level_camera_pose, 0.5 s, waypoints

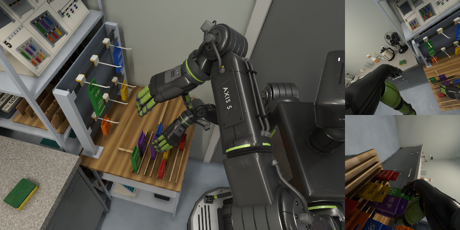R -17 893 516, -68 71 18, -25 0 -97, 62, tips 15 8 124, 21 85 126, 4 85 126, -13 85 121, -28 88 109. L 1 462 370, 0 100 0, 100 0 -2, 96, tips 15 12 123, 21 -106 124, 4 -106 125, -13 -107 122, -28 -104 102. Base. Camera 1044, 3 80 59, 100 -4 0
R496723379432571518475500403062t500500500i500500500m500500500r500500500l500500500 L500615343500600500600500498096t500500500i500500500m500500500r500500500l500500500 B500500500

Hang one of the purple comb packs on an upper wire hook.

R490728380432571518475501403062l501500500
